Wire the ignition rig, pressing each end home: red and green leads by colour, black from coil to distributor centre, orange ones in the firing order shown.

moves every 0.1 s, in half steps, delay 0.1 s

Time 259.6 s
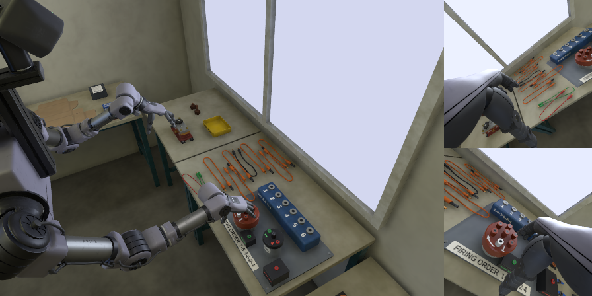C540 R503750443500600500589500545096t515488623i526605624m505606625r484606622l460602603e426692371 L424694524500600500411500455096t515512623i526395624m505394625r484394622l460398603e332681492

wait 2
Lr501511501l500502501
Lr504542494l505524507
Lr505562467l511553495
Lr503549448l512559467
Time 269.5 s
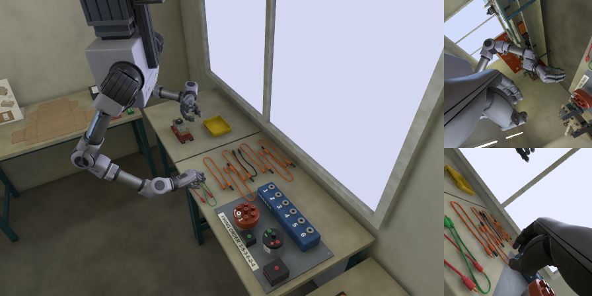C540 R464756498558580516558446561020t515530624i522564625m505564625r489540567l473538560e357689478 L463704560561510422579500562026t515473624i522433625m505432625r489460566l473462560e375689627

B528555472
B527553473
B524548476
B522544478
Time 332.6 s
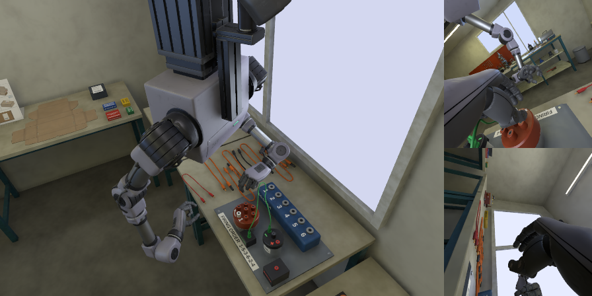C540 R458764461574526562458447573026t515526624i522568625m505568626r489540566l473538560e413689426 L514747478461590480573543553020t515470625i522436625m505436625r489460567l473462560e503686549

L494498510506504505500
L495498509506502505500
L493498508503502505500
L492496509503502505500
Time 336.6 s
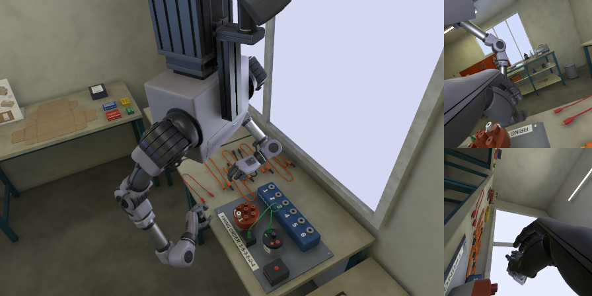C540 R475757452576520562450457575026t515526624i522568625m505568626r489540566l473538560e415691425 L502746493449586492571547553020t515470625i522436625m505436625r489460567l473462560e501678556

R588458449489496482500
R586456450489498482500
R584454451489498482500
R584452451489498482500
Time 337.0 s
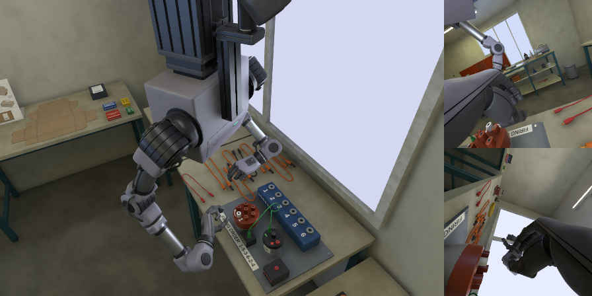C540 R493748442576516563444470577026t515526624i522568625m505568626r489540566l473538560e420695423 L502746493449586492571547553020t515470625i522436625m505436625r489460567l473462560e501678556

R584452451489498482500
R586450452487498484500
R583452453487498484500
R579452454487500484500
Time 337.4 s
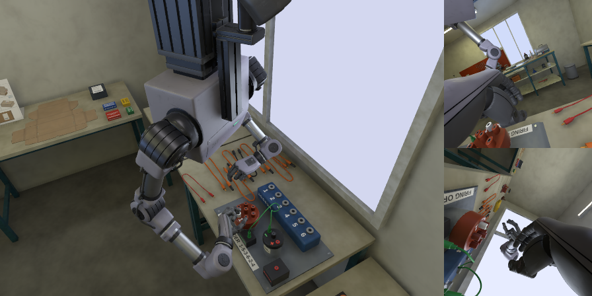C540 R508739433577513563440482578026t515526624i522568625m505568626r489540566l473538560e428699419 L502746493449586492571547553020t515470625i522436625m505436625r489460567l473462560e501678556

R569456459488500487500
R560460467489500488500
R552464471491500489500
R538474477494500492500
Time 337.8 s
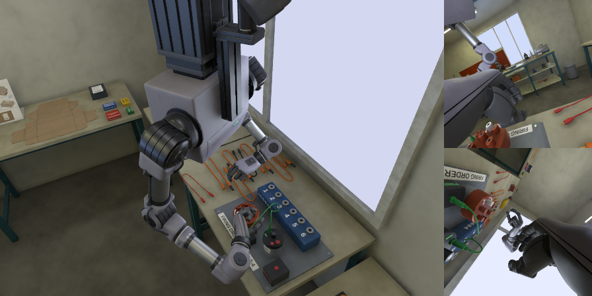C540 R524729424577510562438496578026t515526624i522568625m505568626r489540566l473538560e438703414 L502746493449586492571547553020t515470625i522436625m505436625r489460567l473462560e501678556

R527482484495500496500
R516490490497500497500
hold
hold
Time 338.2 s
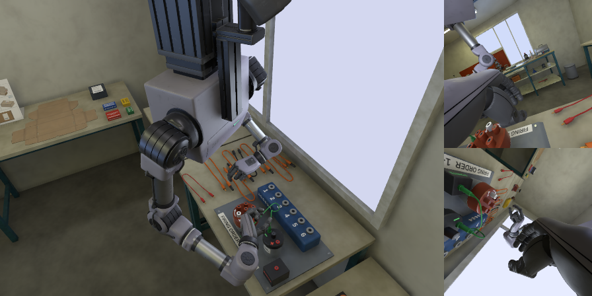C540 R529726421578510562437500578026t515526624i522568625m505568626r489540566l473538560e443705411 L502746493449586492571547553020t515470625i522436625m505436625r489460567l473462560e501678556

R499500502
hold
B500499502
B501498506
B502498511
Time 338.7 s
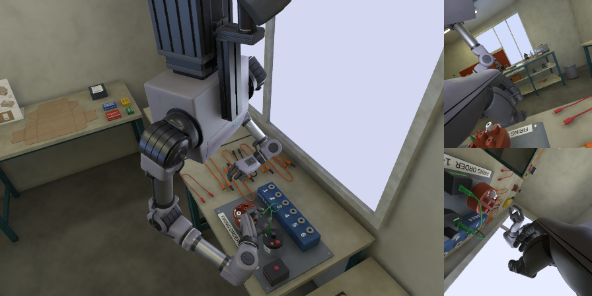C540 R529726421578510562437500578026t515526624i522568625m505568626r489540566l473538560e442705411 L502746493449586492570547553020t515470625i522436625m505436625r489460567l473462560e500678556

B502498517
B502497522
B503496527
B504495532
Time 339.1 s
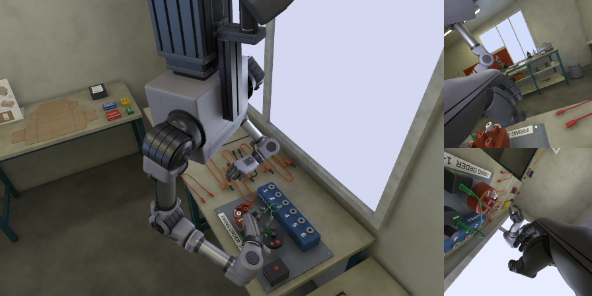C540 R531726423574510566433500575026t515526624i522568625m505568626r489540566l473538560e444705408 L500746493450586490568547557020t515470625i522436625m505436625r489460567l473462560e496678555

B504495536
B504494541
B505494545
B506493549
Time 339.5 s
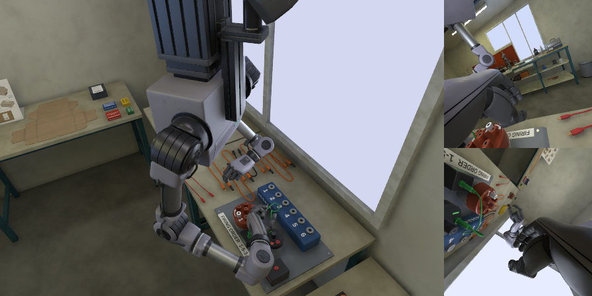C540 R534726425567510574426500567026t515526624i522568625m505568626r489540566l473538560e449705402 L496746492451586484561547564020t515470625i522436625m505436625r489460567l473462560e486678553

B506492553
B506491557
B507491561
B508491565
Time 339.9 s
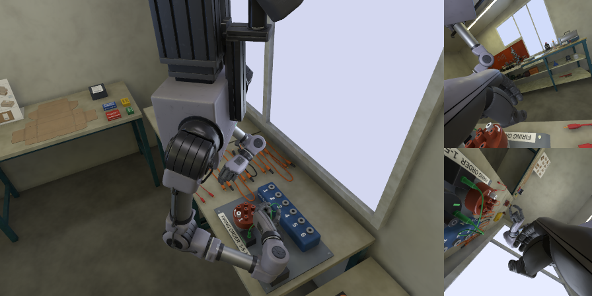C540 R538726429555510583416500555026t515526624i522568625m505568626r489540566l473538560e458705394 L490746489454586477550547573020t515470625i522436625m505436625r489460567l473462560e471678549

B508491569
B508490573
B508489575
B509489578
